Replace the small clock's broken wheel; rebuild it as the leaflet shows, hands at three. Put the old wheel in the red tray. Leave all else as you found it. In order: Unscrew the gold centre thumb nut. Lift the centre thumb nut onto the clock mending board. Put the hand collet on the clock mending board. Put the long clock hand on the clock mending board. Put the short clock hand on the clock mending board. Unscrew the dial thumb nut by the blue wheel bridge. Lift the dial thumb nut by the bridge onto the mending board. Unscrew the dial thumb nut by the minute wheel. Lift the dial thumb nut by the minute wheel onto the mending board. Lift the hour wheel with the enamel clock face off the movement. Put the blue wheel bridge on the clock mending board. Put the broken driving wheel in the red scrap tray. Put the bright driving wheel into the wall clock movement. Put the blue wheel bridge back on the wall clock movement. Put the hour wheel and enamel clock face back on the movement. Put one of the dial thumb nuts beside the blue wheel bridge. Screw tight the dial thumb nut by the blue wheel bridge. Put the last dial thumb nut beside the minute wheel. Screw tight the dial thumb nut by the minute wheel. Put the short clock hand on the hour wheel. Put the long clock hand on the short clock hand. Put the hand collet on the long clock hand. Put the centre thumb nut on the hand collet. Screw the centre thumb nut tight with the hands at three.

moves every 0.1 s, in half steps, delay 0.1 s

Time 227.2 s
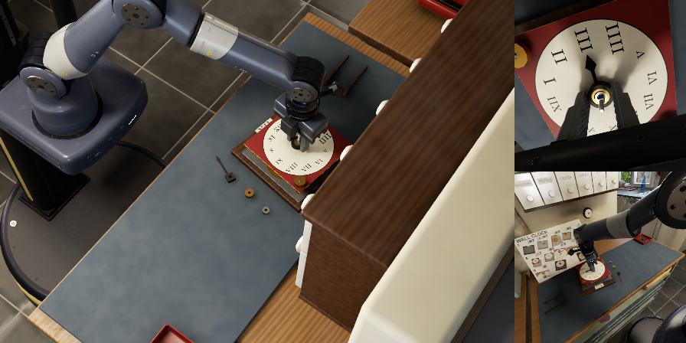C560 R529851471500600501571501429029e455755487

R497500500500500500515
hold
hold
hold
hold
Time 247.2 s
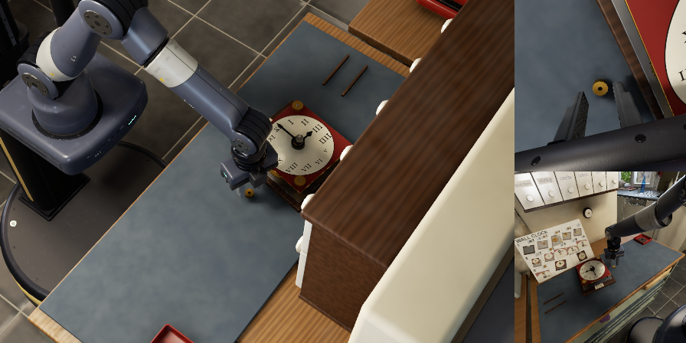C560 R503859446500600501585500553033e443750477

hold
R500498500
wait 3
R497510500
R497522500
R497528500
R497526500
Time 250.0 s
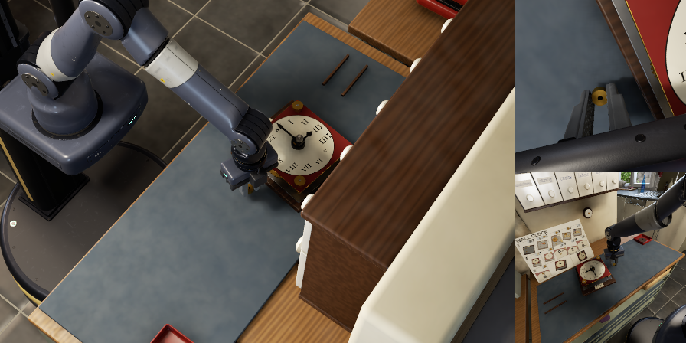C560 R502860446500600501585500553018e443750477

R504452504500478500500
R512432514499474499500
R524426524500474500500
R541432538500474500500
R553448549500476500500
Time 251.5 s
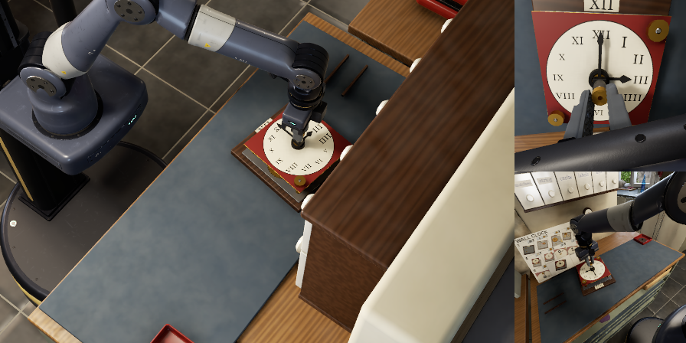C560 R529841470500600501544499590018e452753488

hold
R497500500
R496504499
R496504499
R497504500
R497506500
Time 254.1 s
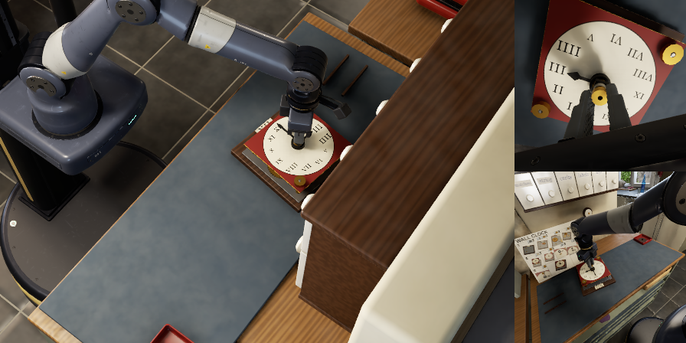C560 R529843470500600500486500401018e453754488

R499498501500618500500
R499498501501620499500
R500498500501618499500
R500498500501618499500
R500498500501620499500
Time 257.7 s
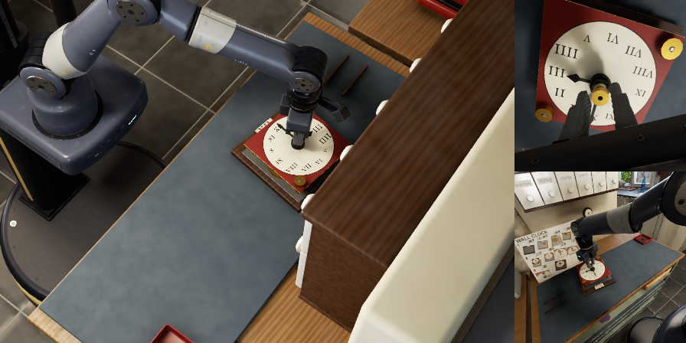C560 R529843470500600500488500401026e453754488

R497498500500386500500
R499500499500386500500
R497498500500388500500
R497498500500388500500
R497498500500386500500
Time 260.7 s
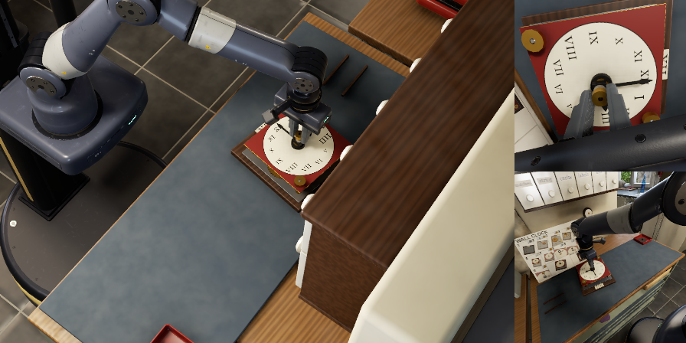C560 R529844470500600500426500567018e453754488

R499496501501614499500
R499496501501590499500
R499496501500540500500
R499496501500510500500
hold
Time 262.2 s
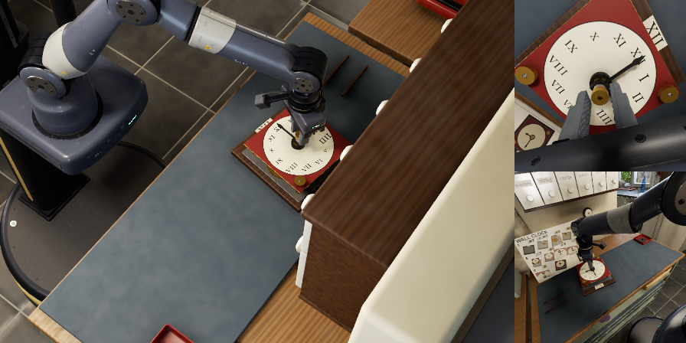C560 R529844470500600501457499590026e453754488

R497498500499388499500
R497498500500386500500
R499498499500384500500
R499498499500386500500
R497498500500388500500
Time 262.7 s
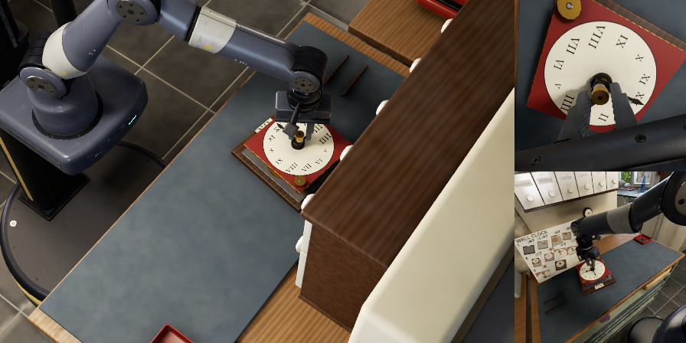C560 R529843470500600500400500493026e453754488

R497498500500388500500
R497498500500388500500
R497498500500386500500
R496498499500386500500
R497498497500386500500
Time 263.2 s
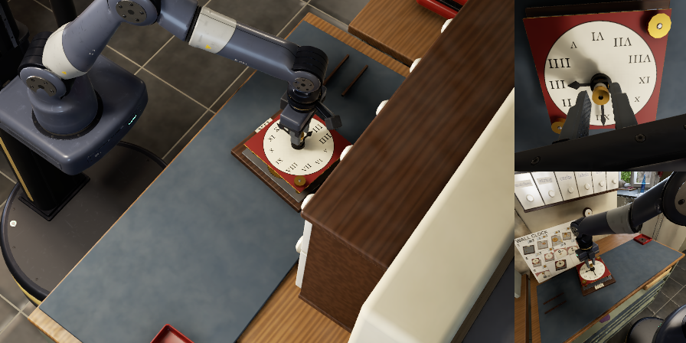C560 R529843471500600501457500410026e453754488

R499498499500386500500
R497500500499386499500
R497500500500388497500
R497498500500388500500
R499498499500386500500
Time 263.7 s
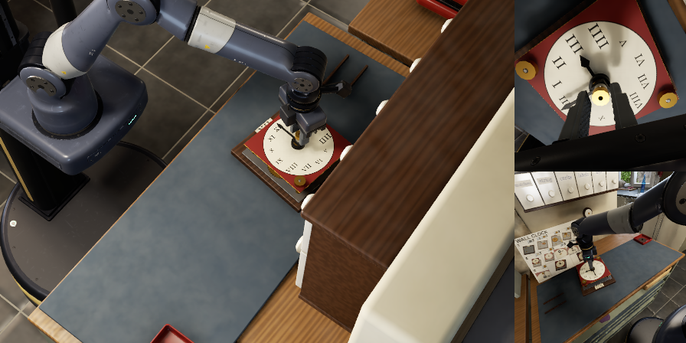C560 R529844470500600501558500419026e452753488

R497498500500386500500
R497498500500388500500
R497498500499412499487
R499498499499458499500
R497498500500490500500
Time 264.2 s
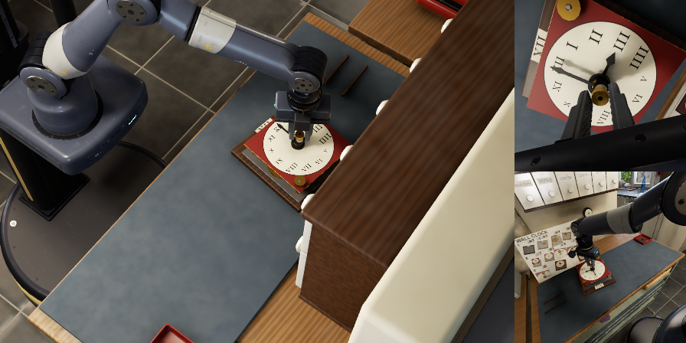C560 R529844470500600500600500498019e453754488

hold
R497498500500526500500
R497498500500572500493
R497498500500602500504
R497498500500610500500
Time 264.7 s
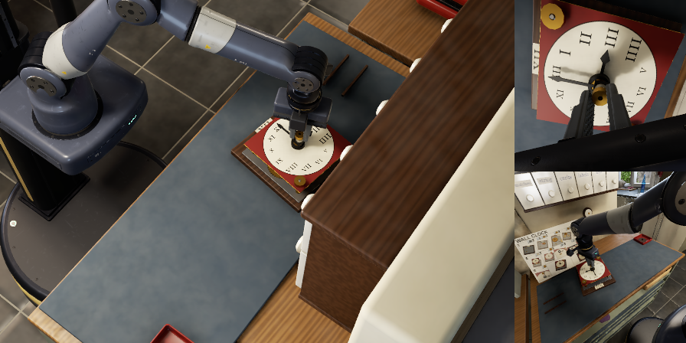C560 R529844470500600500593500464018e453754488

R497498500501612499500
R497498500501612499500
R497498500500612500500
R497498500501612501500
R497498500501614501500
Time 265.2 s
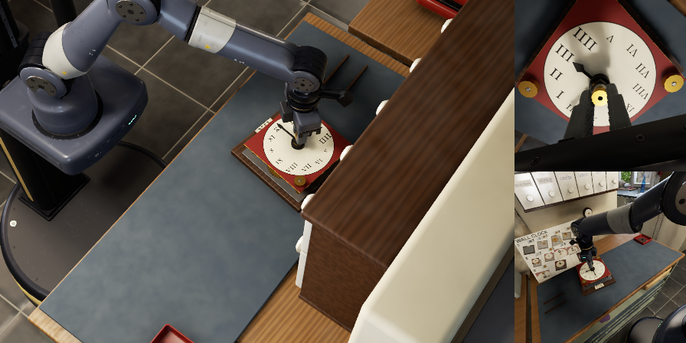C560 R529844470500600500515500401018e453754488

R497498500501614499500
R497498500501612499500
R497498500500612500500
R497498500501614501500
R497498500503614500500
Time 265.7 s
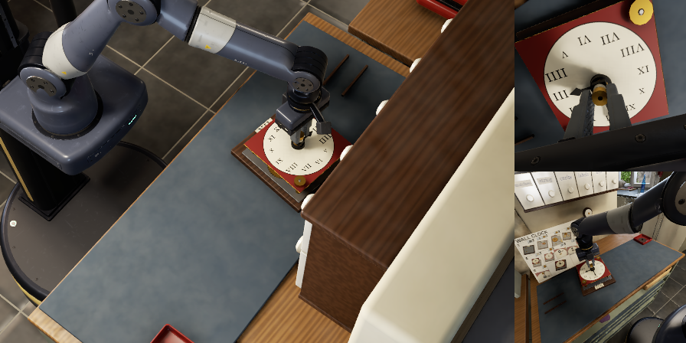C560 R529844470500600500427500431018e453754488

R497498500501612499500
R497498500500612500500
R497498500500614500500
R497498500500614500500
R497498500500612500500
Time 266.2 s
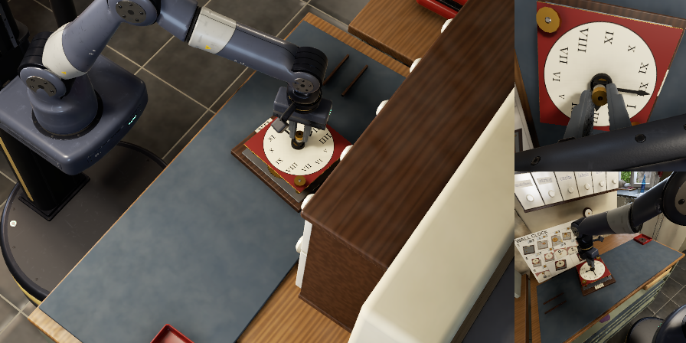C560 R529844470500600501409500542018e453754488

R497498500500612500500
R497498500500614500500
R497498500500614500500
R497498500500586500500
R497498500500542500500
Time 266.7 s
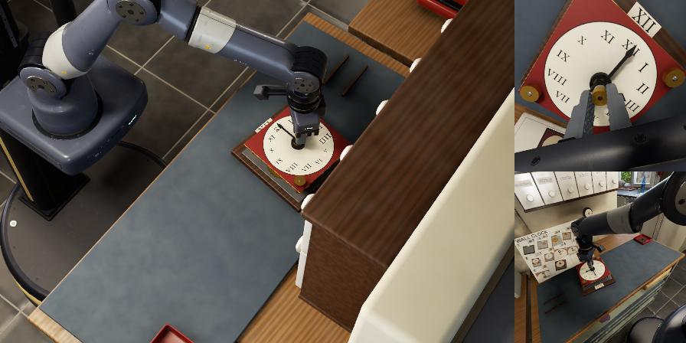C560 R529844470500600500482500598018e453754488

hold
hold
hold
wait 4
R496498499500500500510
R496498499500500500508
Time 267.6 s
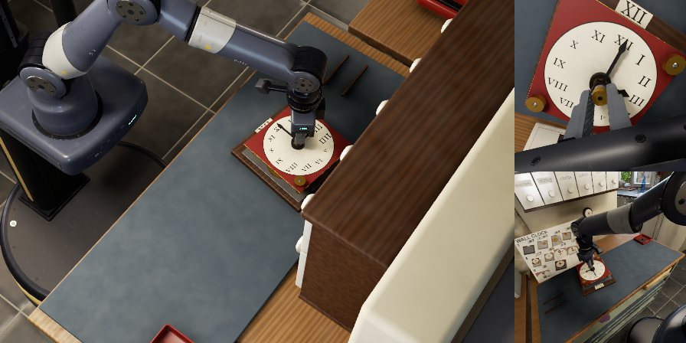C560 R529844470500600500500500600018e453754488

hold
hold
R497498500501474499500
R497498500501428499500
R499498499500398500500
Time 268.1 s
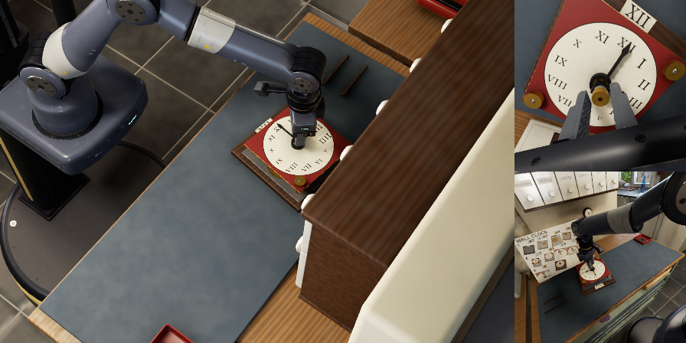C560 R529844470500600501485499599026e452753488

R499498499500388500500
R497498500500388500500
R497498500499386499500
R497498500499386499500
R497498500500388500500
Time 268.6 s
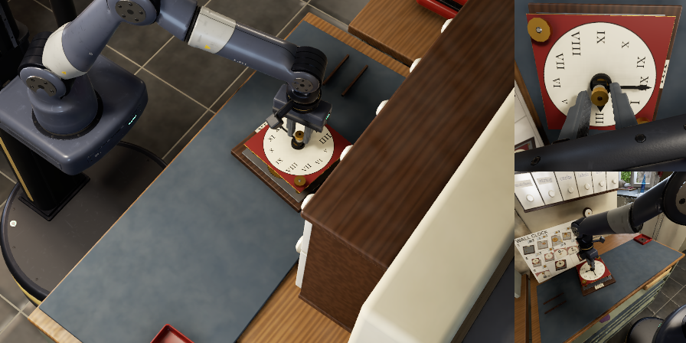C560 R529844470500600500407500536026e452753488

R497498500500386500500
R499500499500386500500
R499498499500386500500
R497498500500388500500
R497498500500386500500
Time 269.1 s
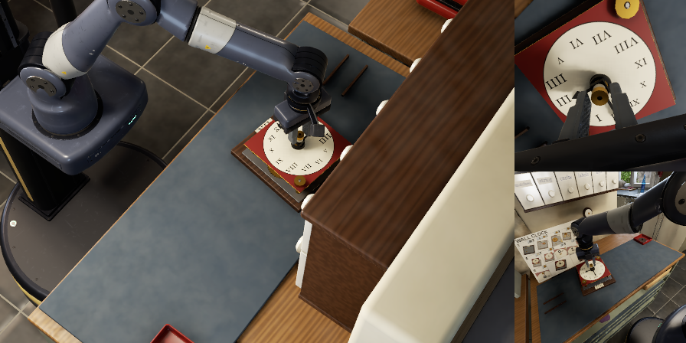C560 R529844470500600500417500444026e453754488

R497498500500386500500
R497498500500388500500
R497498500500386500500
R499498499500388500500
R499500499500388500500
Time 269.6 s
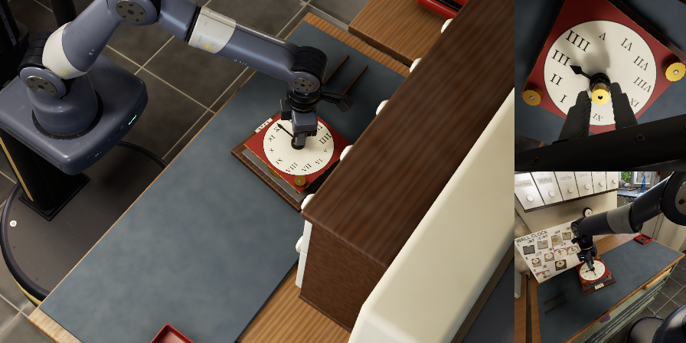C560 R529844470499600501520501402026e453754488

R496500499500386497500
R496498499500386497500
R497496500500386500500
R499498499500386500500
R499500499499414499487
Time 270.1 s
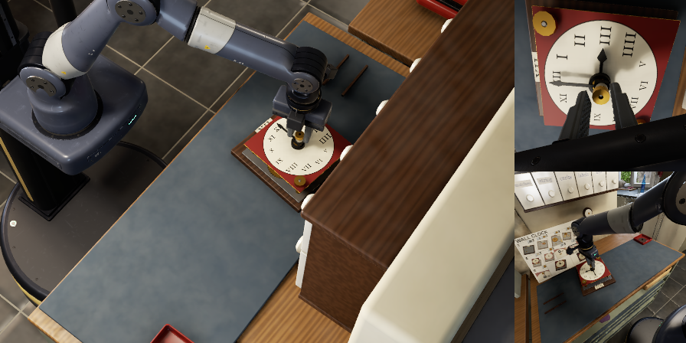C560 R529844470500600501596501471026e453754488

R497498500499458499500
hold
hold
hold
R497498500500502500493
R497498500500526500504
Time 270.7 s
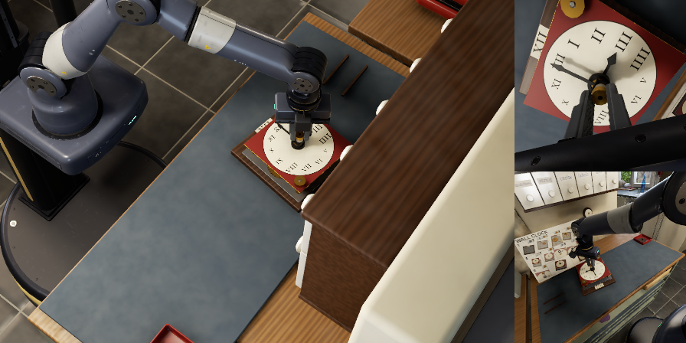C560 R529844470500600500600500500018e452753488

R497498500500570500500
R497498500501600501500
R497498500501608501500
R497498500500612500500
R497498500500612500500
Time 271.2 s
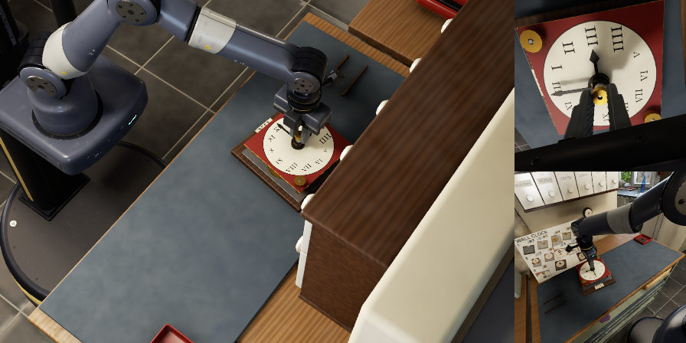C560 R529844470500600500579500439018e453754488

R497498500500610500500
R497498500500612500500
R497498500501612499500
R497498500501612499500
R497498500500612500500
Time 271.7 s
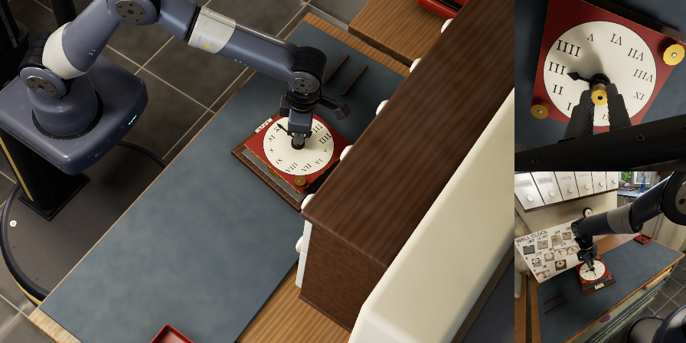C560 R529844470500600500475500403018e453754488

R496498499501610501500
R496498499503612500500
R496498499500612500500
R496498499500610500500
R496498499500612500500
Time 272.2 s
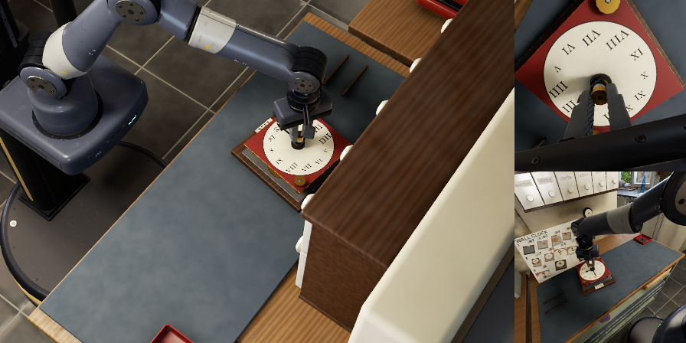C560 R529844471500600501407500463018e453754488

R496498499500612500500
R496498499500610500500
R496498499500584500500
R496498499500544500500
hold
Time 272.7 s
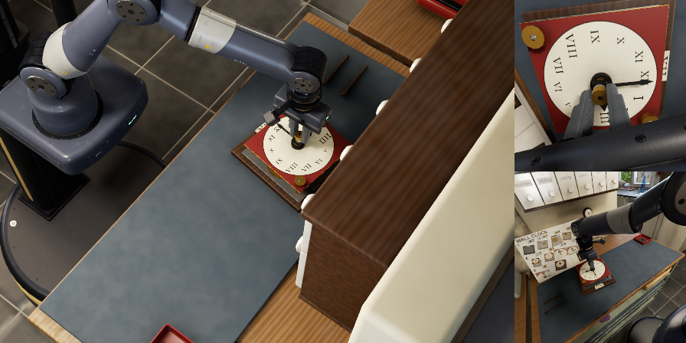C560 R529844470500600500419500559018e453754488

hold
R496498499500500500515
hold
hold
hold
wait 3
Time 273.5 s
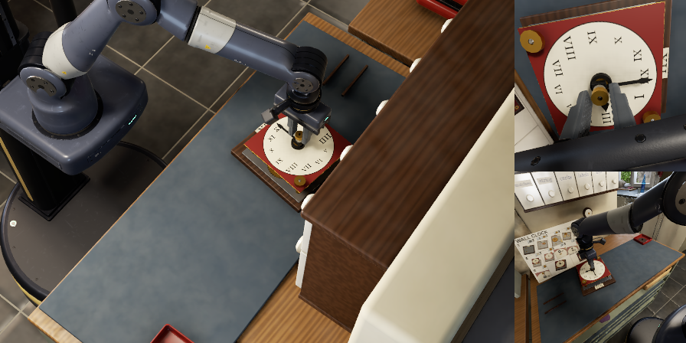C560 R529844470500600500420500561029e453754488

hold
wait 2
R497472500500500500537
R497440500
R497414503
R497400506
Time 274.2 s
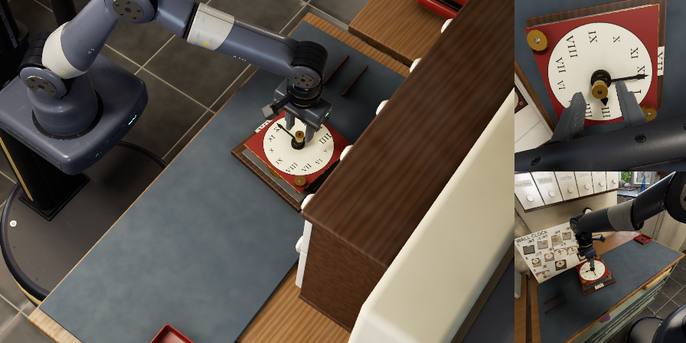C560 R529838470500600500420500560043e451752488

R498396511
R498396520
R496404537
R497422551
R497458551
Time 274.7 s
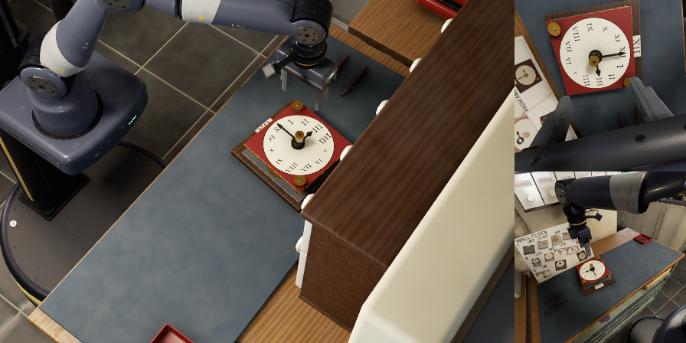C560 R529811476500600500420500560070e446748491

R498488541
R497502521
hold
hold
R497498500
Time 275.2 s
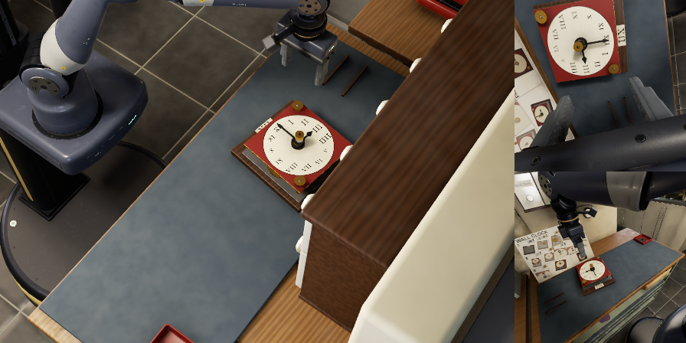C560 R528806484500600500420500560070e445747495

hold
hold
hold
hold
hold
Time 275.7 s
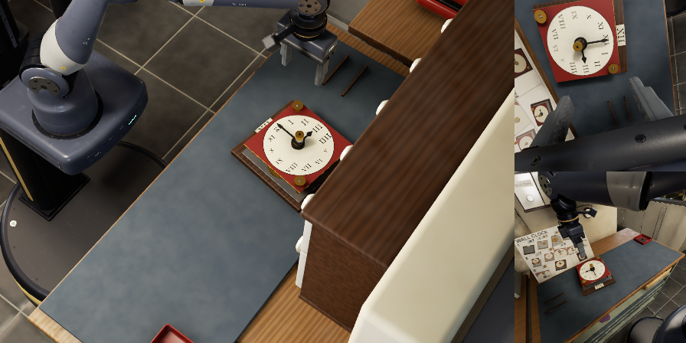C560 R528806484500600500420500560070e445747495

hold
hold
hold
hold
hold
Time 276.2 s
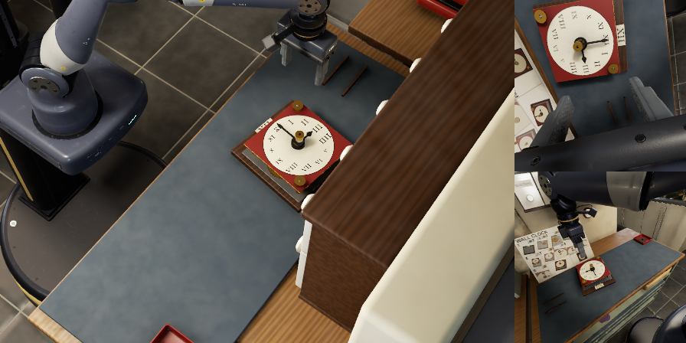C560 R528806484500600500420500560070e445747495

done
